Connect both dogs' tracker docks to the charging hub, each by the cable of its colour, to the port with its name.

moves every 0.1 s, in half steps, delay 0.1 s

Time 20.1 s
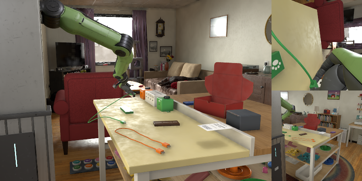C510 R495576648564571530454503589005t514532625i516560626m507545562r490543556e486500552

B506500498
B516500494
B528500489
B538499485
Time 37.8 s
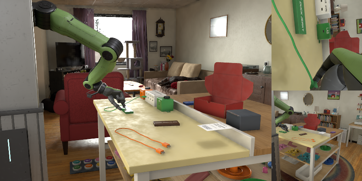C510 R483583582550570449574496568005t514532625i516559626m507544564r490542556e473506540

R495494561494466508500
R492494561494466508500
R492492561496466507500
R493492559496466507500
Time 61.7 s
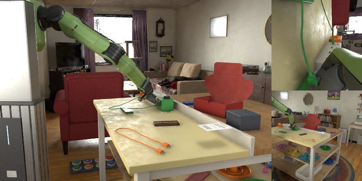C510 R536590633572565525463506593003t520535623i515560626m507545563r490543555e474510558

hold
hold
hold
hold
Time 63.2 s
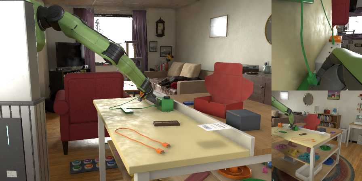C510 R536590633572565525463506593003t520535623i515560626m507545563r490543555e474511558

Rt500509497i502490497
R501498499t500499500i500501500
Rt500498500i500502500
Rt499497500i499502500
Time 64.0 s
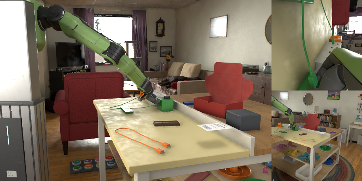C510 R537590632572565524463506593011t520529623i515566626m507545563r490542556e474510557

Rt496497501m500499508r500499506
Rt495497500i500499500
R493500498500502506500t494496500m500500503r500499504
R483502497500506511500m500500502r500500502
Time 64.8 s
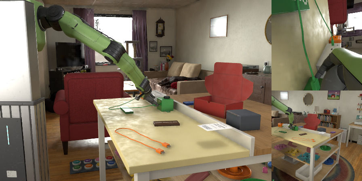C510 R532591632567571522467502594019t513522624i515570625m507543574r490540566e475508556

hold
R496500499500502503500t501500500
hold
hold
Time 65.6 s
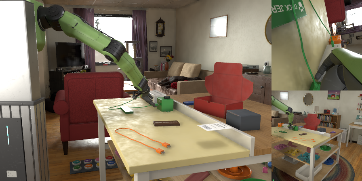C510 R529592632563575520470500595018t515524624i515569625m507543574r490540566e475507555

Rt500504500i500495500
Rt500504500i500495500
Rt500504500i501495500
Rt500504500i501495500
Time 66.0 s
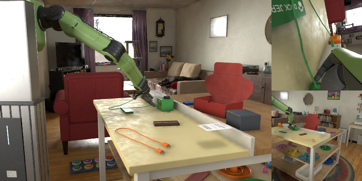C510 R529592632563575520470500595009t515529624i515563625m507544574r490540566e475507555

Rt500504500i501495500
Rt500504500i500495500
Rt499504500i500495500
Rt499500500i500498500
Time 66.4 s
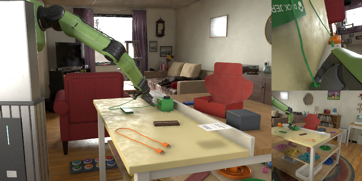C510 R529592632563575520470500595002t515534624i516558626m507544574r490540566e475507555

Rt501509497i502490496m500500499r500500499
Rt501516495i503484494m500500497r500500497
Rt501518494i503483493
Rt500513496i502488496m500500497r500500497
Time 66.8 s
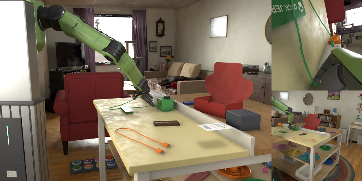C510 R529592632563575520470500595000t517537624i517553625m507544573r490540565e475507555

Rt500516494i502485494m500500497r500500497
Rt500519493i503483492m500500497
Rt501521491i504480490m500500497r500500497
Rt501524490i504477489m500500497r500501497
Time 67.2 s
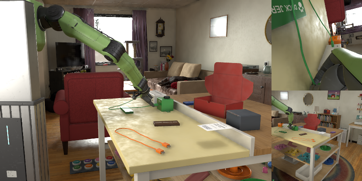C510 R528592632563575520470500595000t517537624i516553625m507544569r490540561e475507555

Rt502527488i505475487m500500497
R504496499m500500497r500501497
R507492499m500500497r500501498
R511490497
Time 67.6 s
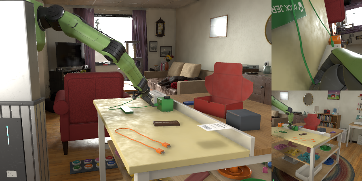C510 R528592632563575520470500595000t517538624i517552625m507544566r490541558e475507555

R514492497
R517496500m500501499r500501499
R513500502501500499500
R511498500501500496500
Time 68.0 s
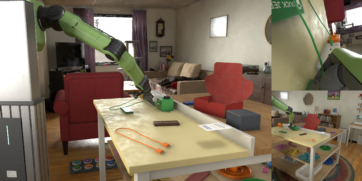C510 R531591632563575520470500595000t518542623i517550624m507544564r490542556e476506555

R510498499i505476487
R506500500501500499500t499515494i503483492
Rt499512495i503486494m500500499
Rt499515494i503483492
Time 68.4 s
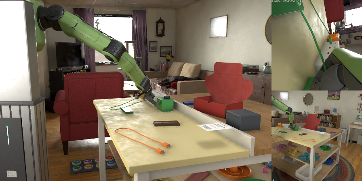C510 R533590632565573521470499595000t518542623i517551624m507545563r490543556e476507556

Rt499513495i501485493
Rt498510496i496489495
Rt499509497i501490496
Rt499509497
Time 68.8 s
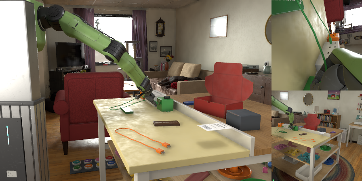C510 R533590632565573521470499595000t518541623i517551625m507545562r490543556e476507556

hold
Rm500500501
R499504499
R496508499
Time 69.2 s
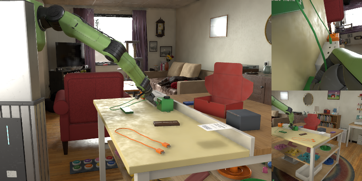C510 R533590632565573521470499595000t517541623i517551625m507545562r490543556e476507556

R496512501500500497500
R496514501
R497514503501500499500i501489496
R499512501503500497500
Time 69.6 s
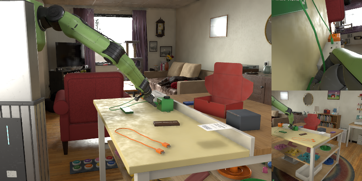C510 R532593632566572521470500595000t517541623i517551625m507545563r490543556e474510556

R500512503
R500512503501500496500
Ri502489495
R500502500t500513495i503486494
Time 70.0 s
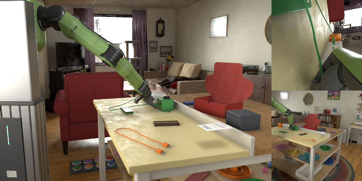C510 R532595632567571522470499595000t517541623i517551625m507545563r490543556e472514557

Rt500516493i503483492
Rt500519492i503480490
Rt501521490i502477488
Rt501524489i503475486
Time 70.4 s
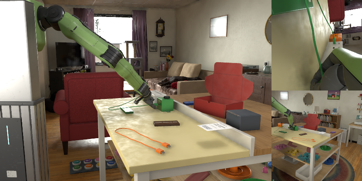C510 R532596632568570522470499595000t517542623i519551625m507545563r490543556e472514557

hold
Rt501519492i504479490
R497500500t500511496i502487495m500501498r500501499
R492500500499502504500t500506498i501492497
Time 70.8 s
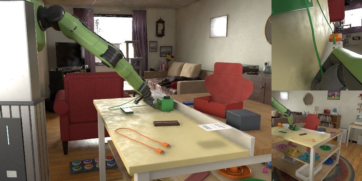C510 R532596632567570522470499595000t516542623i517551625m507545563r490543556e472514557

R484502498498506507500t500506498m500500499
R479502498498506510500t500506498i501493497m500500501r500500501
R476502498498506510500t500506498r500499501
R475502497497506508500t500505499i501493498m500500502
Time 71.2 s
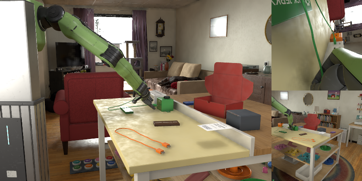C510 R529596632565574520473498596000t516541624i517551625m507545562r490544555e472513556

R475502497497506508500r500499501
R473500498497506508500i501493498
R473500498497506508500t500506498m500499501r500500501
R475498497498506507500r500500501
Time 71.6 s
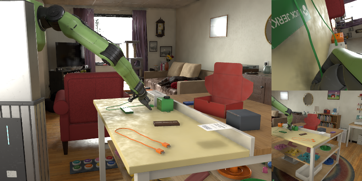C510 R524597631561578515477499597000t516540624i517551625m507545563r490543556e472511554

R477500497498504507500
R483500500499502504500m500500501
R490500498500502503500t500503499i501496499m500500502r500499502
Rt500494500i500506500m500499505r500498504
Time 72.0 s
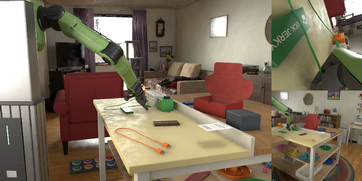C510 R519597631558581512481499598000t516540624i517551625m507544564r490543557e473510552

Rt500486500i499516500m499500506r500497507
Rt499484500i498518499m499500506r500498507
Ri498515500m500500502
Ri499507500m500500502
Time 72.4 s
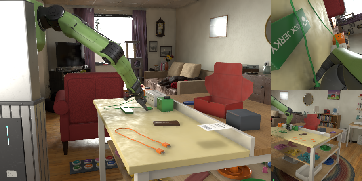C510 R518597631557581512481499598009t515529624i516563625m506544571r490540564e473509552

Rt500498500m500500502
hold
Rm500500502
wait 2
R500498503499508501500i500499500
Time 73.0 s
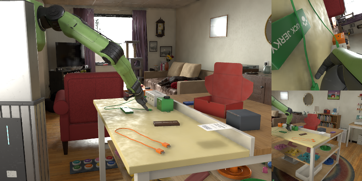C510 R518597630557581512481499598019t515523624i515571625m506544574r490540566e473509552

R501498504500516503500
R501498507501524504500
R503500509501530504500
R505500509501528504500
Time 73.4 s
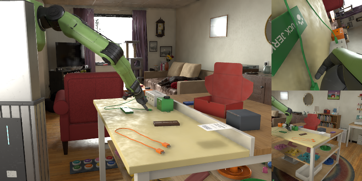C510 R519597631556583506492499600019t515523624i515570625m506544574r490540566e473510553

R508502506503524503500
R508504503501514501500
R510504502
hold
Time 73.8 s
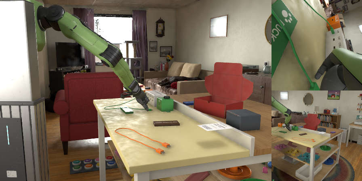C510 R520598632554584497509497600019t515523624i515570625m506544574r490540566e471513554

hold
hold
R500502500t500504500i500495500
hold
Rt501504500i500495500
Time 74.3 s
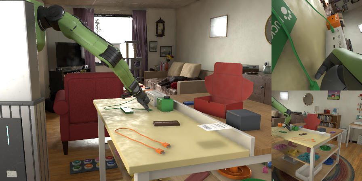C510 R521598632555584497509497600018t514524624i515569626m506544574r490540566e471514555

Rt501504500i500495500
Rt501504500i500495500
Rt501504500i500494500
Rt501504500i501494500
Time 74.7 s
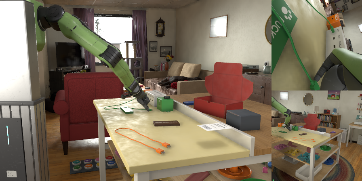C510 R521598632555584497509497600011t514528624i515563626m506544574r490540566e471514555

Rt501505500i501494500
Rt501505499i501494498
Rt502515495i502484494m500500498r500501498
Rt503525490i504475488m500500497r500500497
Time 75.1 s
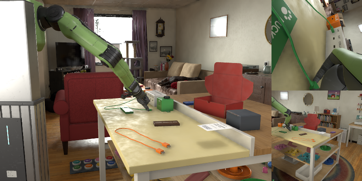C510 R521598632555584497509497600007t514530625i516559626m506544574r490540566e471514555

Rt503521493i504481492
R500498500t502512497i502488496m500500497r500500497
R497494500t503514496i500486494m500500497r500500497
R500482500t504518494i500483492m500500497
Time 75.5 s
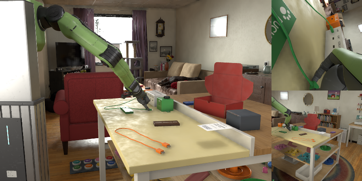C510 R521597632555584497509497600005t513531624i519558626m506544571r490540563e471514555

R503462500497502500500t504512496i501488495m500500497r500501497
R499448499497500500500t503512496i501489496m500500497
R497440500494498500500m500500497r500501497
R496446499492492497500m500500497
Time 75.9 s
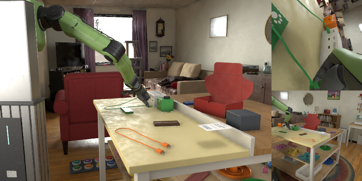C510 R521590632555584496509498600006t515530624i516558625m506544567r490541559e476505554

R494460500486484491500
R492470500483478488500t501512497m500501497r500501499
R490474498480476488500
R490478498482478490500
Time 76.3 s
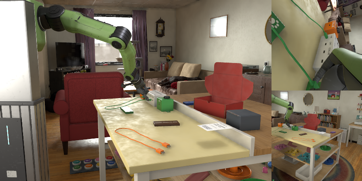C510 R520581632559580494499508600006t515530624i516558625m507544564r490541557e484490558

R494482500483484491500r500501499
R496488501489490494500
R497496500
hold
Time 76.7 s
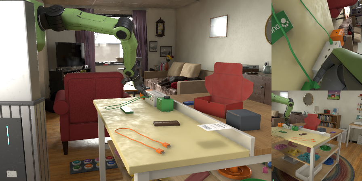C510 R519577632565575493487520597007t515530624i516558625m507545563r490543556e487480564

hold
hold
B502500503
B506500508
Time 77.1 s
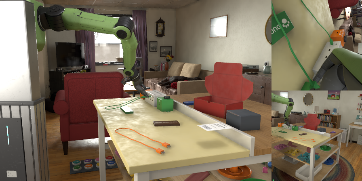C510 R519577632565575493487520597007t515530624i516558625m507545563r490543556e487480564

B508500512
hold
hold
Rt500513496
